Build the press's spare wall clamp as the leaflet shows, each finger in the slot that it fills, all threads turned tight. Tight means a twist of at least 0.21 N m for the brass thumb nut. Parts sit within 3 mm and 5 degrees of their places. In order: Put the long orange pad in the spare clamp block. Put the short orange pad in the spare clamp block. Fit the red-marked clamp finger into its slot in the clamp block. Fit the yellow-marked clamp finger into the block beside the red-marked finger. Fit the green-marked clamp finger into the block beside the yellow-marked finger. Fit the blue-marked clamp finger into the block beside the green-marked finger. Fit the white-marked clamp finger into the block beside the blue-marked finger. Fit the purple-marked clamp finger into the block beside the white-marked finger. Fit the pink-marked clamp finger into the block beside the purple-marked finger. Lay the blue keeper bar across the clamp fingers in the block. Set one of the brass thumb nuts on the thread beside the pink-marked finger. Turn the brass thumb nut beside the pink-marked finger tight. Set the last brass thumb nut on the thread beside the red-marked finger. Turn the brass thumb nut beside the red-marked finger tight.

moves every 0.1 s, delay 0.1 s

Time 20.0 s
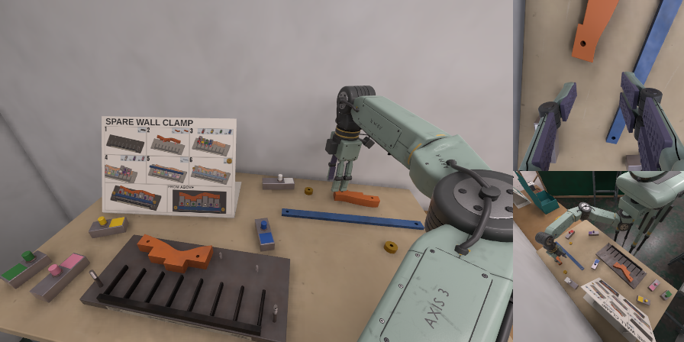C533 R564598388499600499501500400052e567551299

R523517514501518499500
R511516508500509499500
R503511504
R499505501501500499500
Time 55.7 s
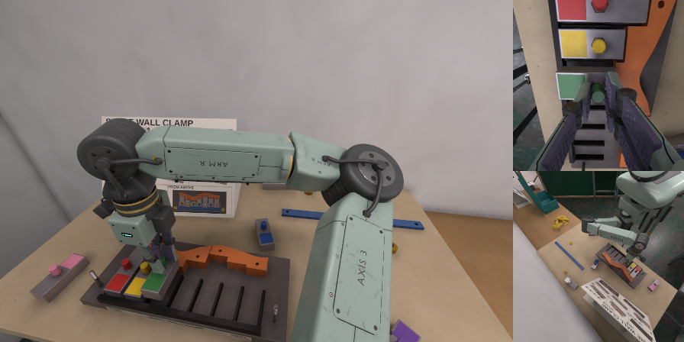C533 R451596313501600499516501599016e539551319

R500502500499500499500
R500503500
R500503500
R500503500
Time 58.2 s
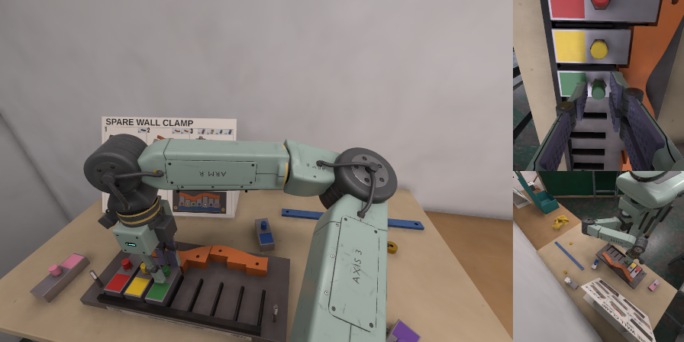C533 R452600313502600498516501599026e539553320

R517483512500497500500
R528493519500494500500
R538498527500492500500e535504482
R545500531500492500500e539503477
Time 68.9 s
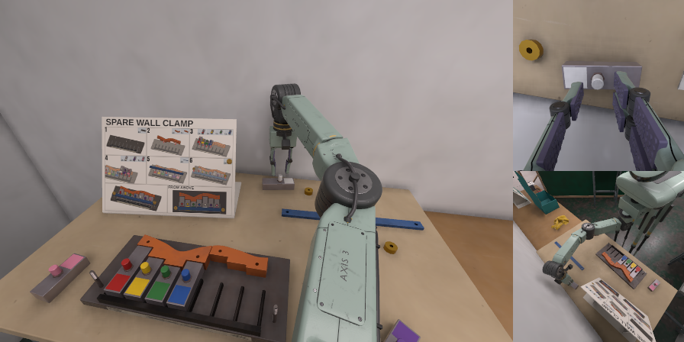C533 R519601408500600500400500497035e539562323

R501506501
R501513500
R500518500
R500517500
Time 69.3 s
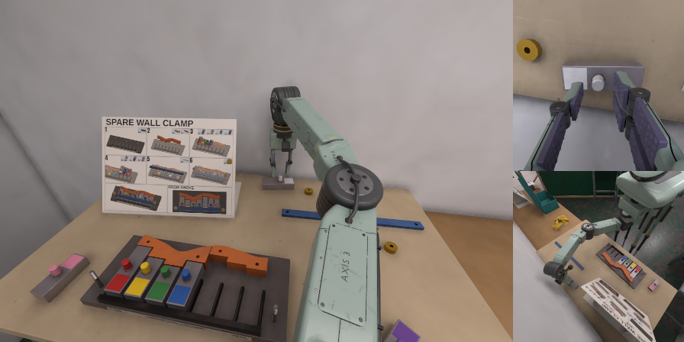C533 R519605409500600500400500498035e541565323

R500510500
R500505500
R500502500500500500464
R500501500
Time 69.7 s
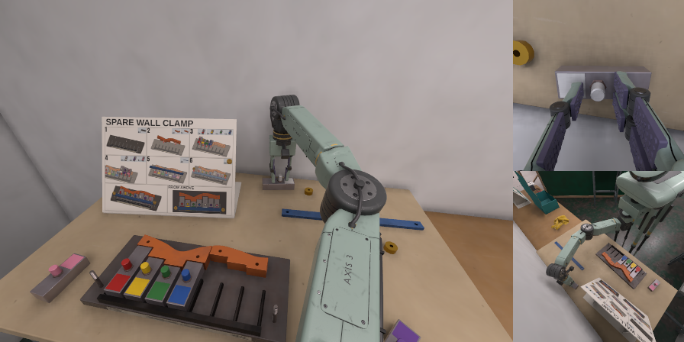C533 R519609409500600500400500497035e542566323

hold
hold
hold
hold
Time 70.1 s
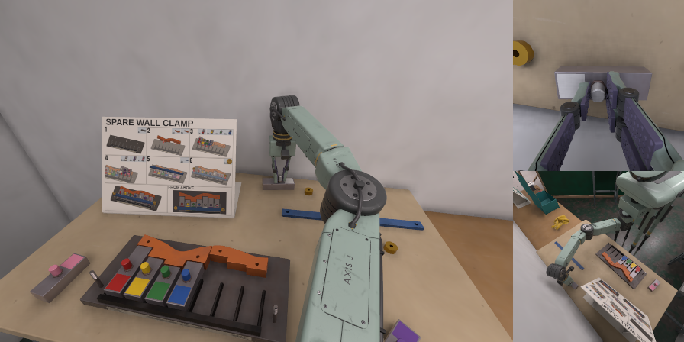C533 R519609408500600500400500497015e542566323

hold
hold
R500499500
R500495500
R499487498500501500500
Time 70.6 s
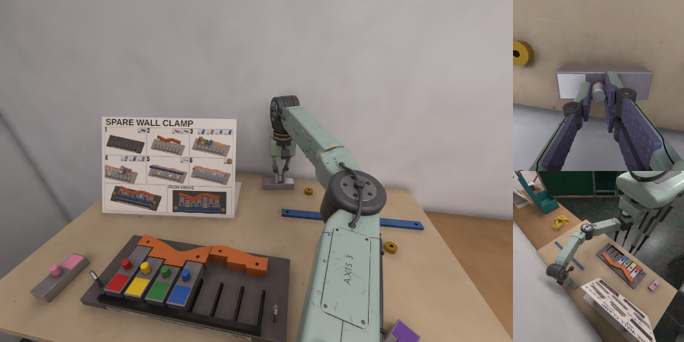C533 R519609408500600500400500497015e542566323

R497472491500504500500
R494460481501509500500
R489460467501516500500
R485472455500521501500
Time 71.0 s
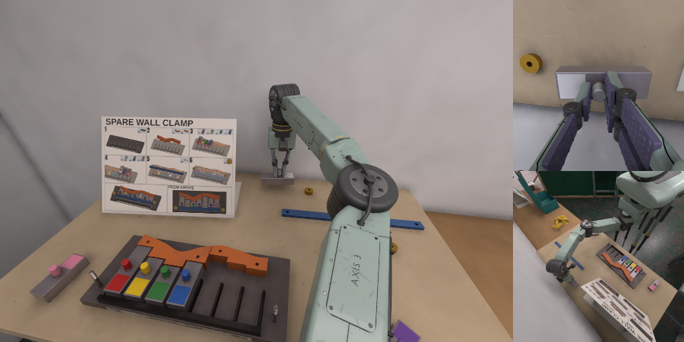C533 R517596401501600501401501511015e547560318

R483486449499524501500
R482494447499526501500
R480496446499526501500
R480496446499526501500
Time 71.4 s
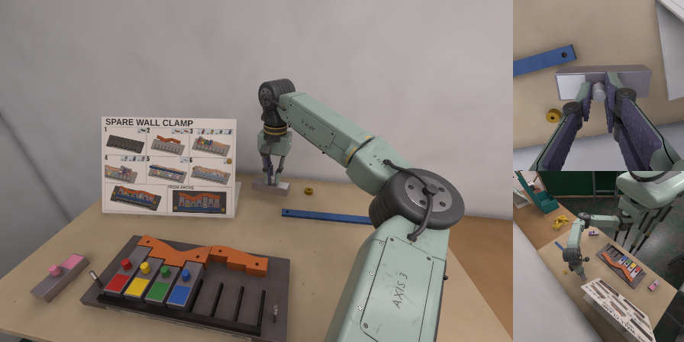C533 R509594378501600501412500547015e561557308

R478496446499527501500
R478497448499526501500
R477497448499526501500
R476496448499526501500
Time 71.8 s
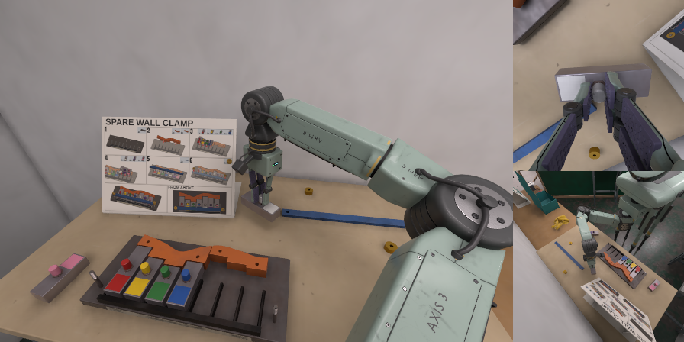C533 R500594355501600501437500578014e568552299

R474496448500527501500
R474496450500527501500
R473497450499526501500e499494496
R471497450499526501500e496497502
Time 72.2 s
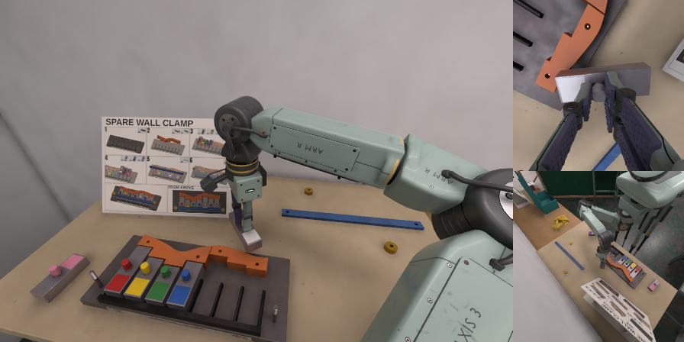C533 R487594330500600500477500597014e569546293

R470497453500526501500e493497507
R471496455500525501500e489498511
R474497462499521501500e488500514
R480498474499515501500e488502514
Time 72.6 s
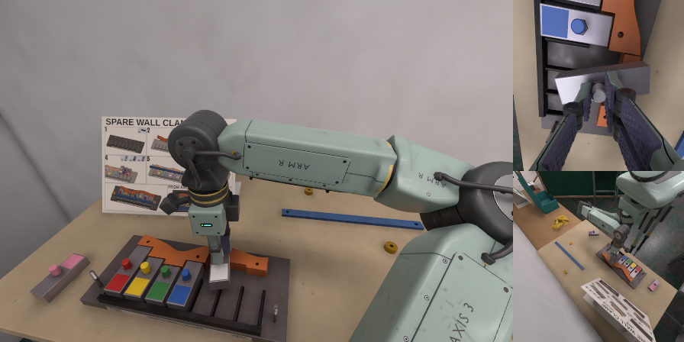C533 R478594314500600500508499600014e565545297

R488500485500509501500e492507513
R495503494500504500500e497510510
hold
hold
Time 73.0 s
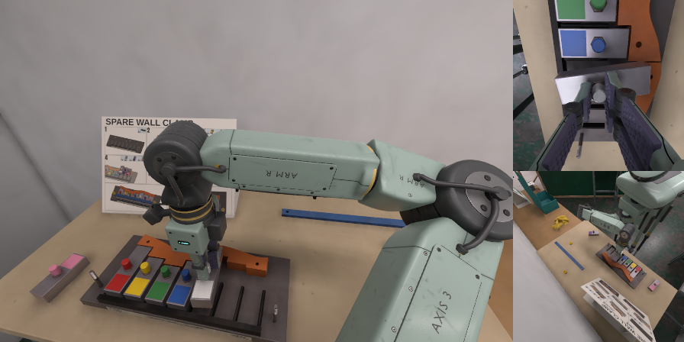C533 R474595309500600500517500599014e563548301

hold
hold
hold
R499497499501503500500
R499497498501507500500
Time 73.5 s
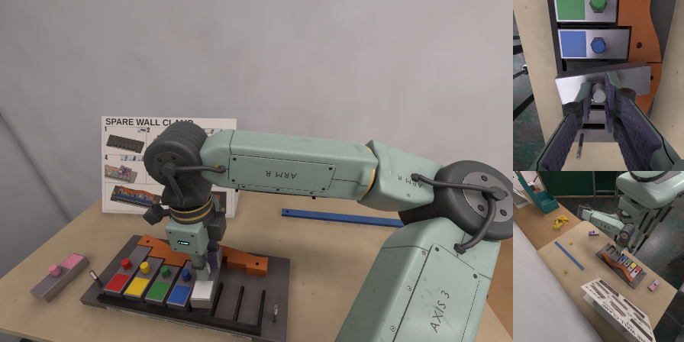C533 R474595310500600500517500599014e563548301

R499497498501509500500
R499498499501509500500
R499499499
R500501499
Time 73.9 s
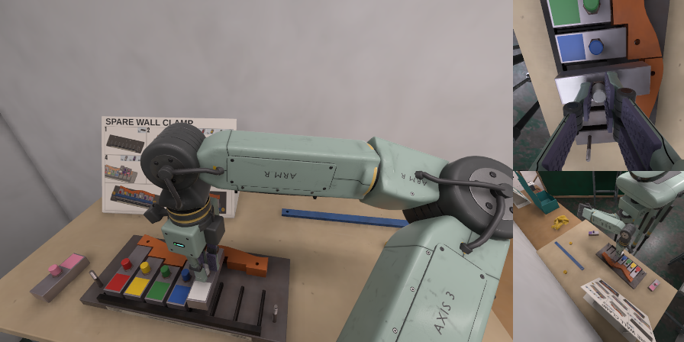C533 R474596309500600501529499596014e563545300

R500502500
R500502500
R500502500
R500502500
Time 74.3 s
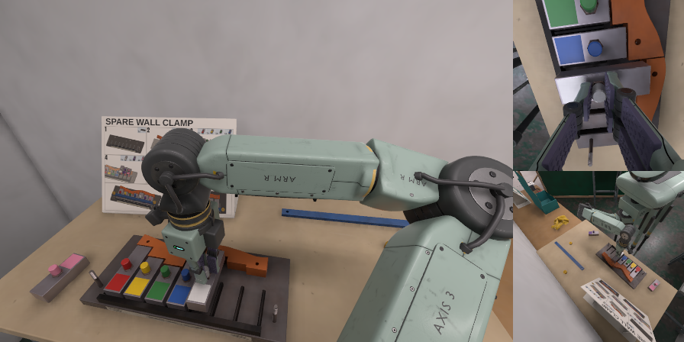C533 R474598309500600501529499596014e563546300

R500502500
R500502500
R500503500
R500503500
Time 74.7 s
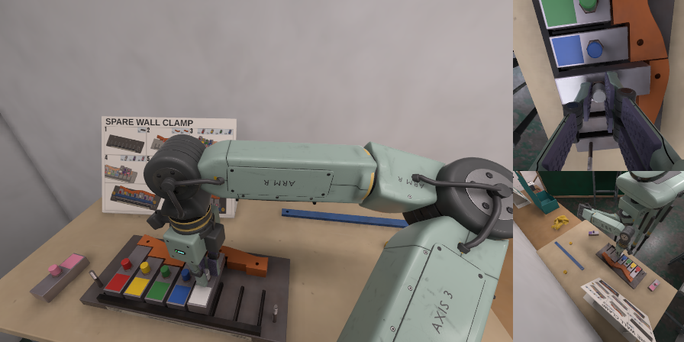C533 R474600309500600501529499596014e563547300

R500502500e500507504
R500502500e500511507
R500503500e500513508
R500502500e500512507
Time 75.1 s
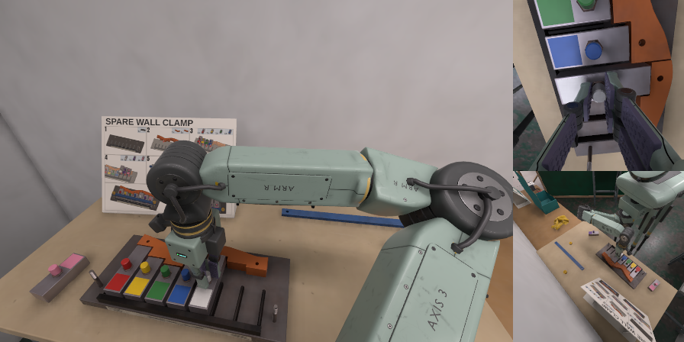C533 R474603309501600501529499596014e563551303

R500500499
hold
hold
R500497500
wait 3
R500500500500500500510
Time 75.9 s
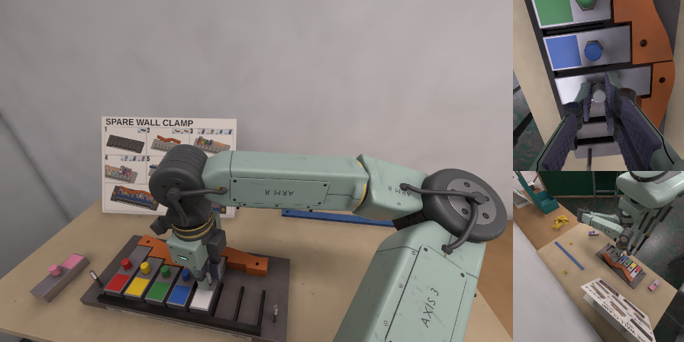C533 R474603309500600501529499596014e563553304

hold
hold
hold
hold
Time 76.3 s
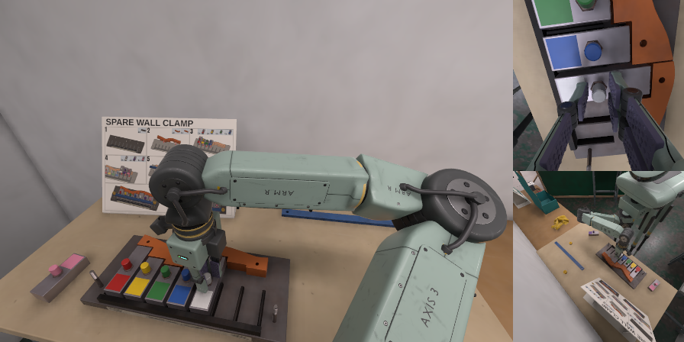C533 R474604310500600501529499596024e563553304

hold
R500498500
R500495499
R500488499
R502479499
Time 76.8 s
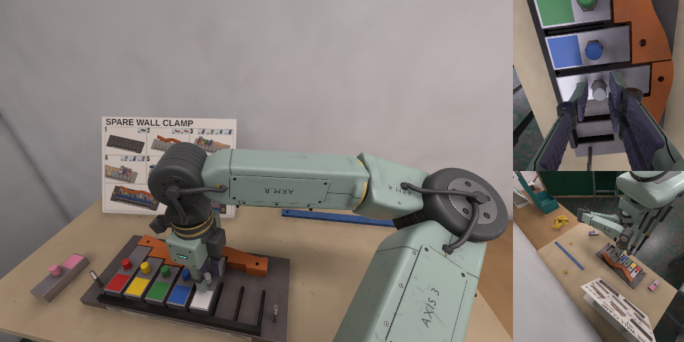C533 R474601309500600502529498596024e563552304

R509476498500498500511
R520483494500493500500
R533493490500489500500
R545498486499485499500e537516464
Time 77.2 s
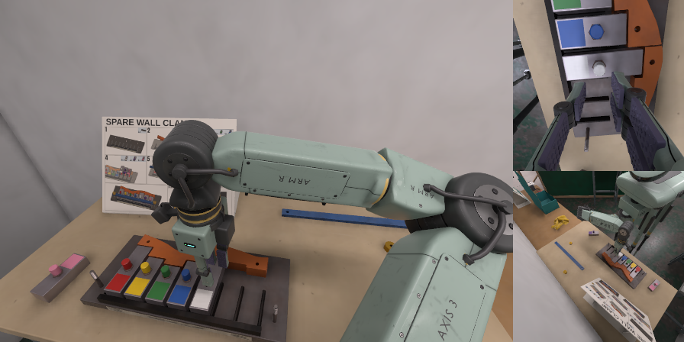C533 R482594307500600502520498598035e570554298

R552500485499483499500e541506443
R555500483499482499500e541499426
R556500482499481499500e535499417
R557500483499481499500e526500412
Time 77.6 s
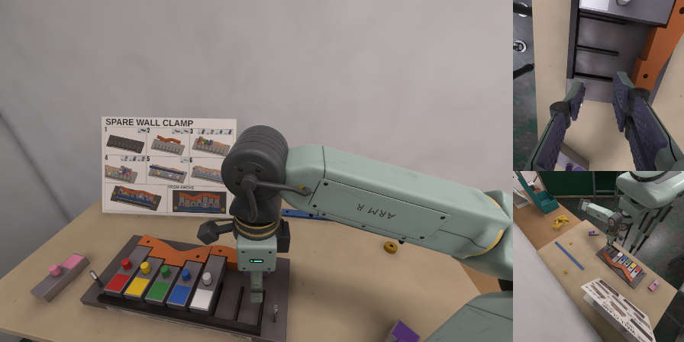C533 R505593300500600501494499600035e587556269

R557501483499481499500e517502410
R556500482499481499500e507503413
R556500482499481499500e498503417
R556500483499482499500e489500423
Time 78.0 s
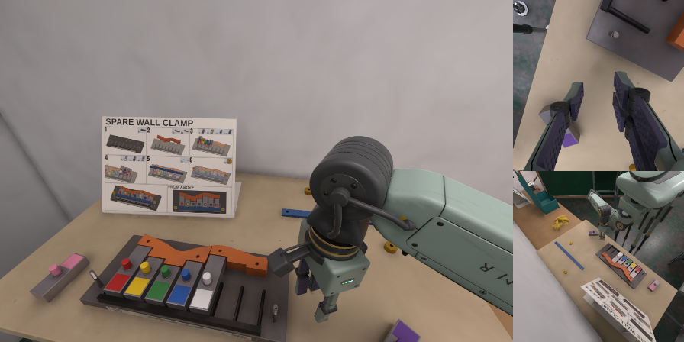C533 R533594292499600501463499593035e591559231

R555500484499482499500e484499430
R553501484500482499500e480499441
R549505485500484499500e479498451
R539512488500487499500e480496462
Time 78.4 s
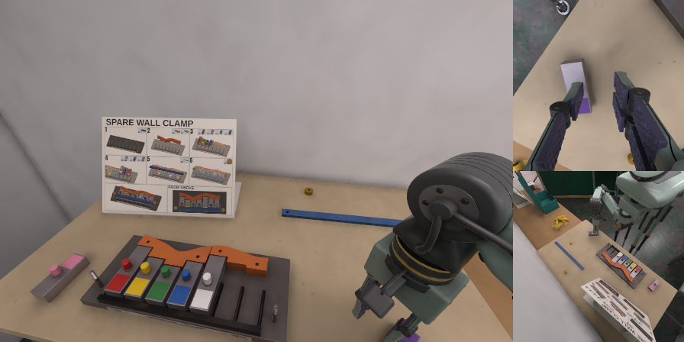C533 R552595286499600500443499582035e584559205

R526517493500491499500e484494475
R513515497
R505510499
R501504500500500499500
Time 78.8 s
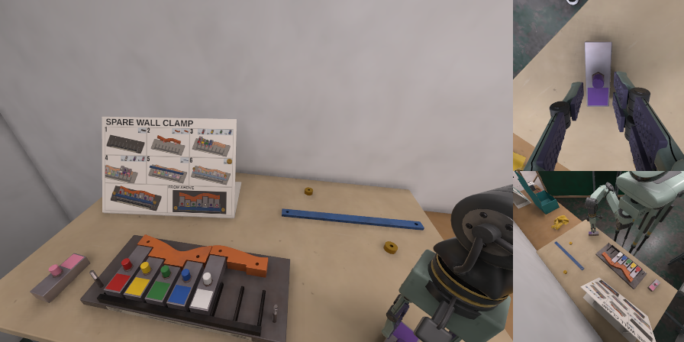C533 R559601284499600500436499577035e580559198

hold
R500500500
hold
R500501500
R501504500
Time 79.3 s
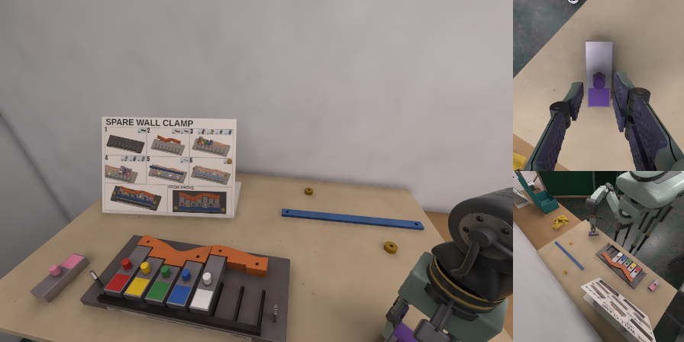C533 R559601284500600500436500577035e580559198

R501509500
R500516501500499500500
R500518501
R500515500
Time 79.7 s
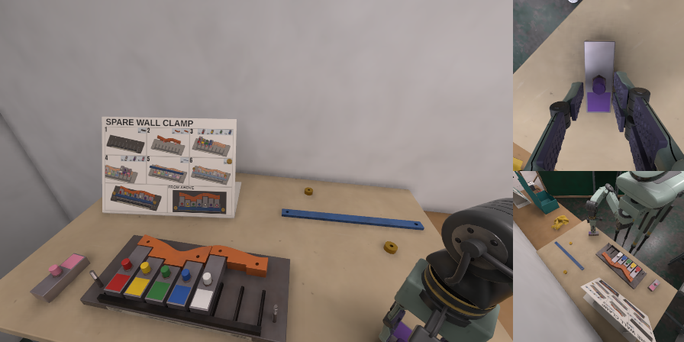C533 R560607284500600500436500577035e581562198

R500508500
R500504500
R500502500500500500464
hold
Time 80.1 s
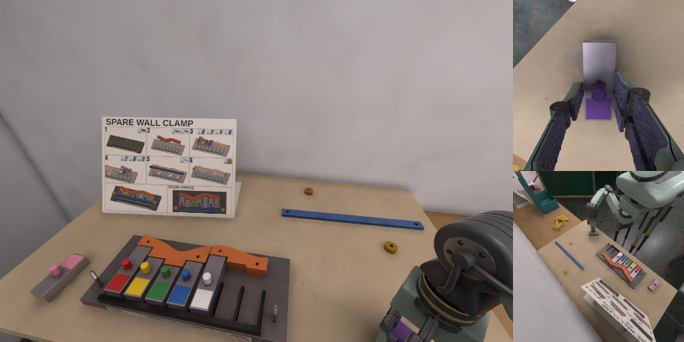C533 R560609284500600500436500577034e581563198

hold
hold
hold
hold
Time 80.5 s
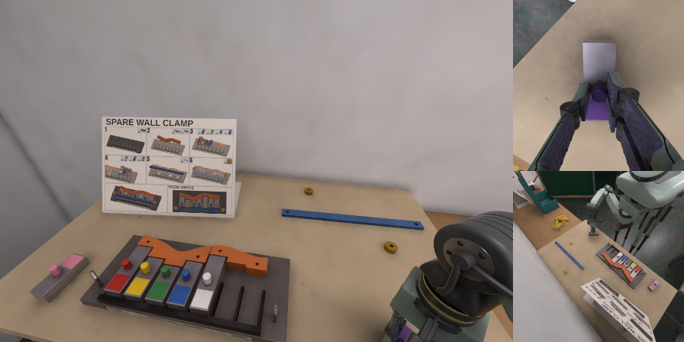C533 R560609284500600500436500577019e581563198

Re496491499
Re492483496
Re490479496
Re489478496
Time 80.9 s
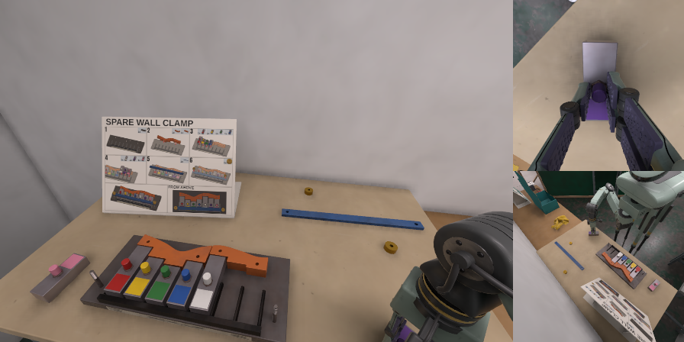C533 R560609284500600500436500576019e578558196

R500497500
R500492500
R501479503500503500500e501494505
R502465507500506500500e500486510
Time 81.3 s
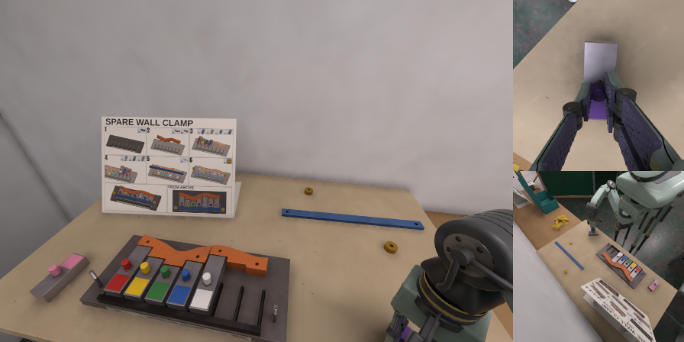C533 R560606284500600500437500578015e577554196

R503452518500513500500e502477521
R504448530500523500500e513483538
R497456539500530500500e521491551
R487471542501534500500e519494555
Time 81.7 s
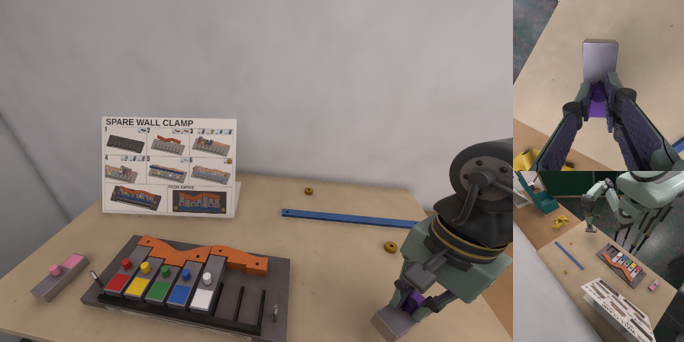C533 R559585298500600499470500595015e581547211

R474483538501536499500e514494551
R464492530501536500500e510496546
R457497520500536500500e507498541
R453498513500536500500e505499540
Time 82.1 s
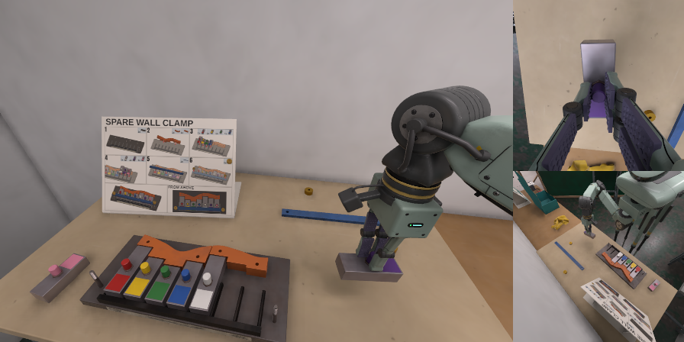C533 R546583309500600500517500599014e586545232

R452497508501536500500e499491532
R451497504501537501500e495488530
R452498501500536501500e495492532
R452498500500535501500e494494536
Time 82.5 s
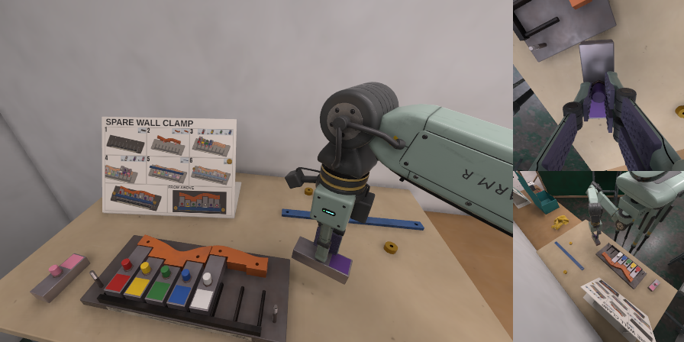C533 R522583312500600500570500571014e584541246

R451498498500536500500e492492538
R451497496501537500500e489490538
R452497495501536501500e486491538
R451498495500537501500e482489539
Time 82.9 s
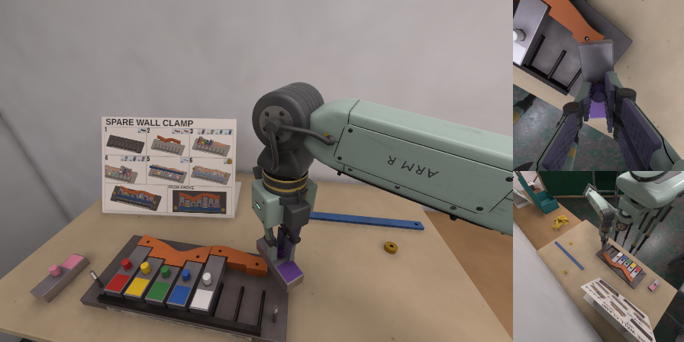C533 R504583310500600500595500531014e579537263

R455502495500534500500e481490536
R461508494500529500500e482494533
R472517495500521501500e490506530
R485525498500513501500e498520530
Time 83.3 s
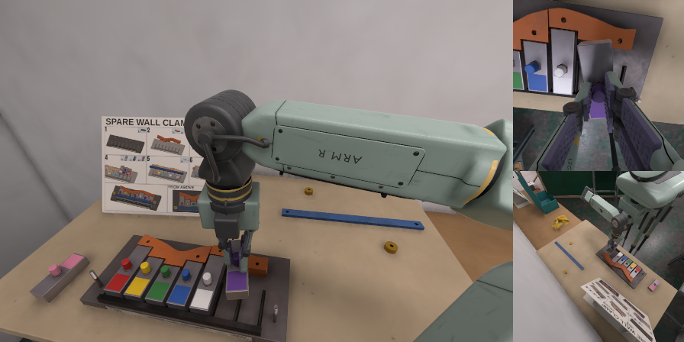C533 R487587308500600500599500489014e572535278

R494523499500506501500e503525525
R499513499e503519516
R500505500e502511508
R500500500
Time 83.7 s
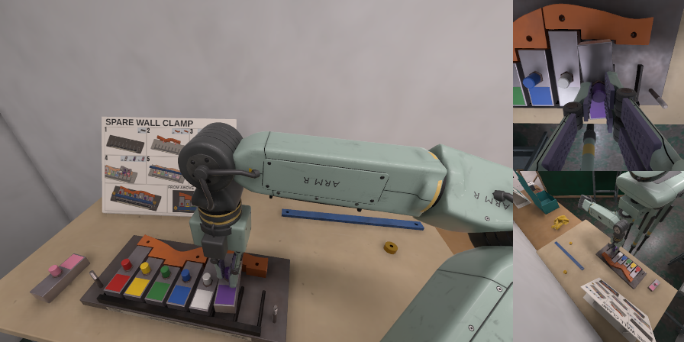C533 R485596308500600500599500484014e573543286

hold
hold
R500497500500501500500
R500497499498506500500e501507506
R500497499497510501500e501513509
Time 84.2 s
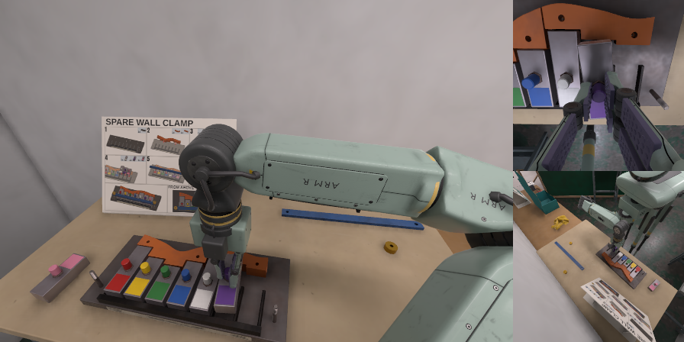C533 R485596308500600500598500482014e573545287

R499499499498507501500
R499501500
R500503500
R500503500
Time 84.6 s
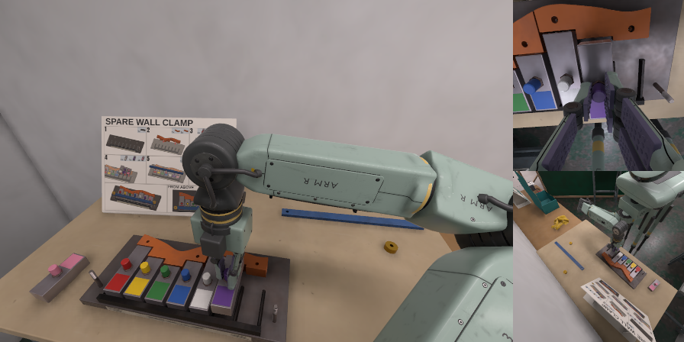C533 R485596308499600497597501474014e573547288

R500503500
R500502500
R500502500
R500502500
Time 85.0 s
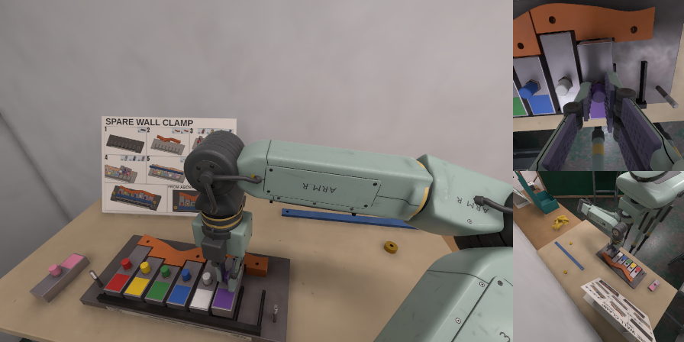C533 R485599308499600497597501474014e574548289

R500503500
R500503500
R500503500
R500502500
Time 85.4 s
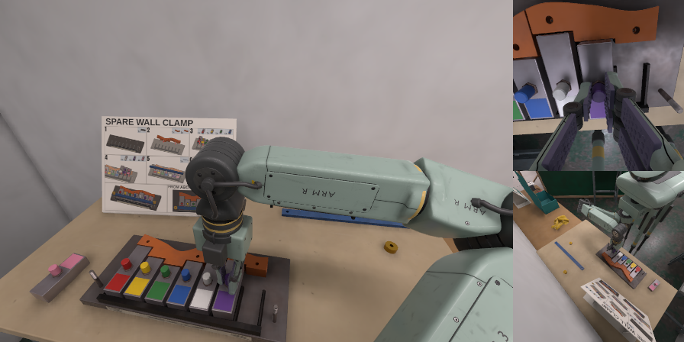C533 R485602308499600497597501474014e574548289

R500502500
R500502500
hold
hold
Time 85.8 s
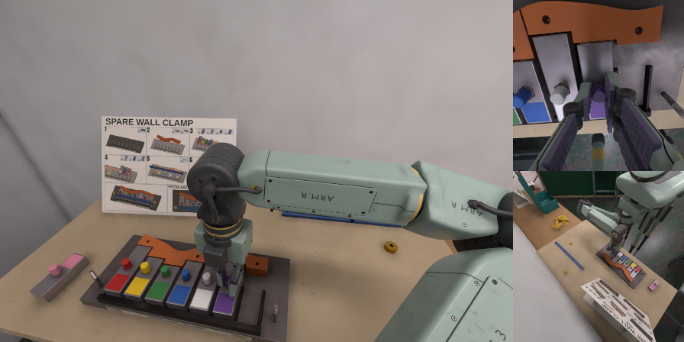C533 R485603308499600497597501474014e574549289

R500501499500500500510
hold
hold
hold
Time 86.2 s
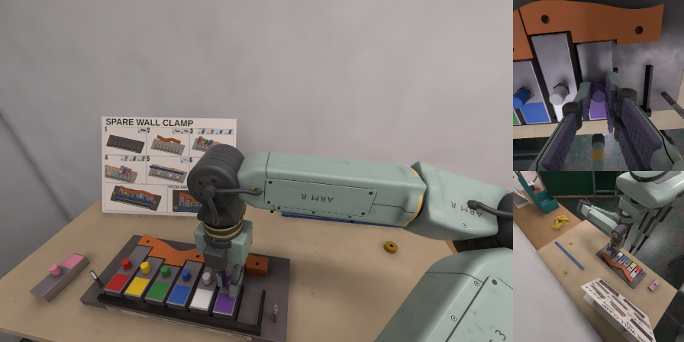C533 R485604308499600497597501474022e574549289

R500498500
R500494500
R500487500
R501475500e498494499
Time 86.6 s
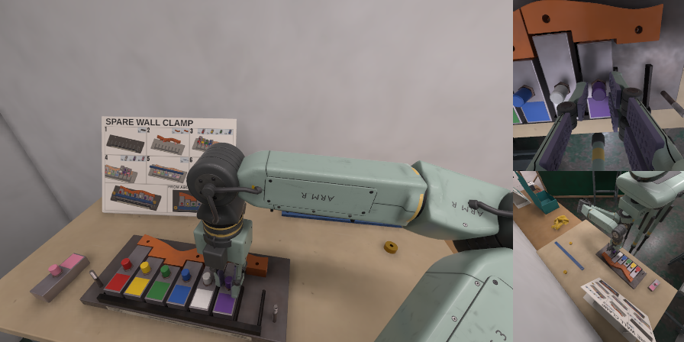C533 R485602308498600497597501474024e574548289

R501468500
R500475500
R500486500
R500494500
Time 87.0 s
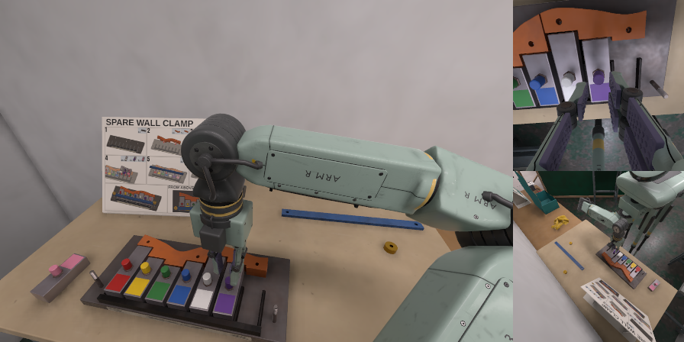C533 R485591308498600497596501474024e573545288

hold
hold
hold
B500497500
B501490501
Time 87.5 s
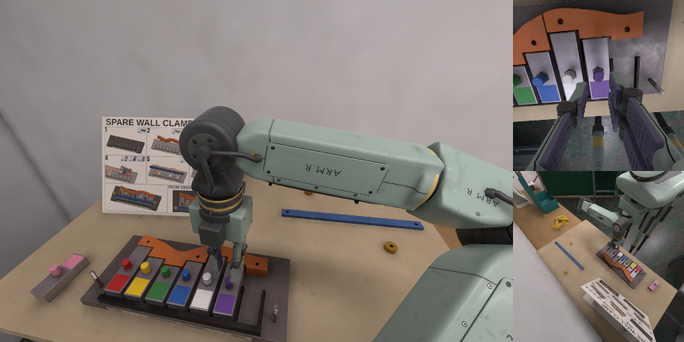C533 R485590308499600497597501474024e573545288

B503481501
B504472502
B504467502
B504465503
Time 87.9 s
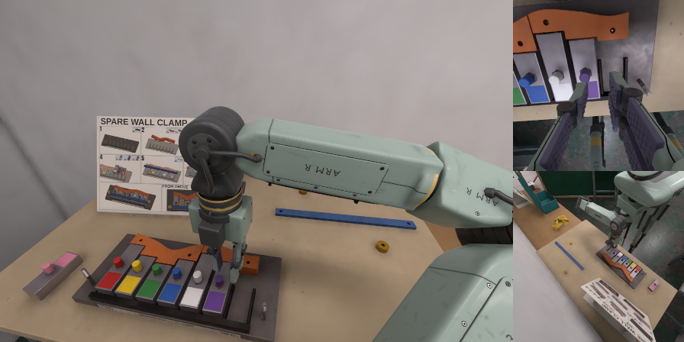C533 R485590308499600497597500474024e574545287

B504468502
B503474502
B502481501
B501490501
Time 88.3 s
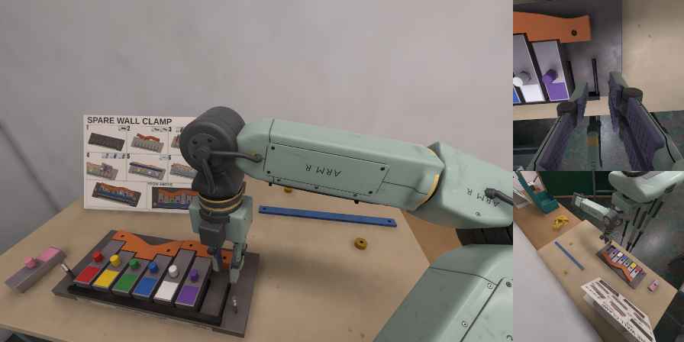C533 R485590308498600497597501474024e572545288

hold
hold
hold
hold
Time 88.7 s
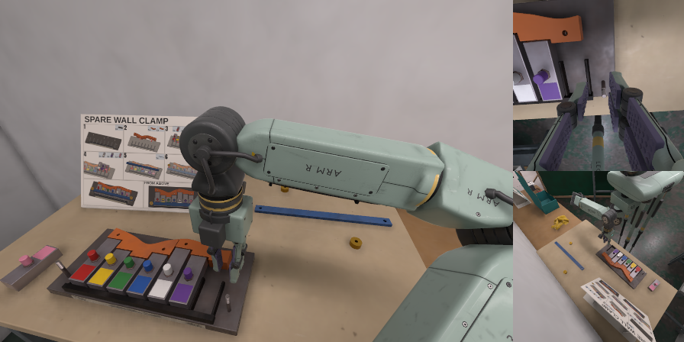C533 R485590308499600497597501474024e573545288

hold
hold
R499496500500500500511
R497493500
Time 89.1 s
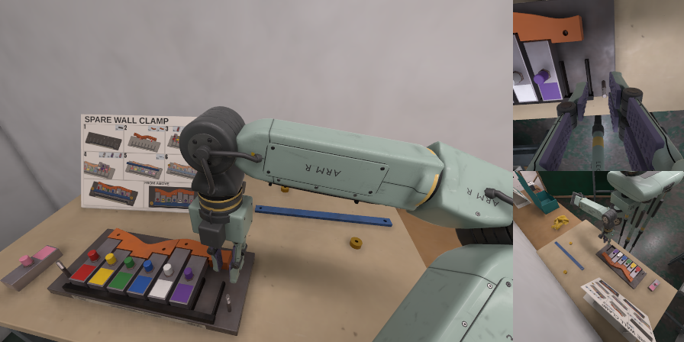C533 R485589308499600497597501474025e572545288

R488495501
R477498503e481498524
R461500506e467505543
R448501508e453505551
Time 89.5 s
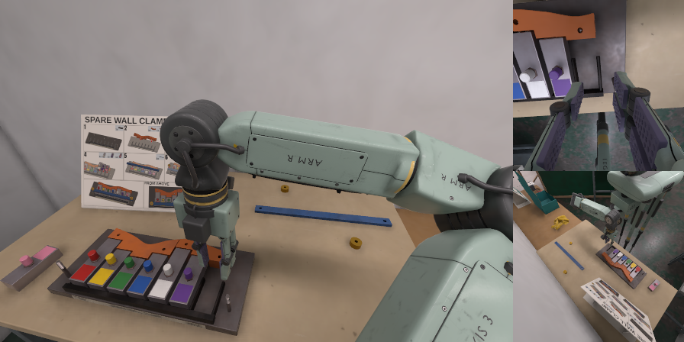C533 R475588309499600497597500474035e564544298

R440500508501500500500e443506552
R438500508e440502543
R438500508e439500534
R438500508e436505530
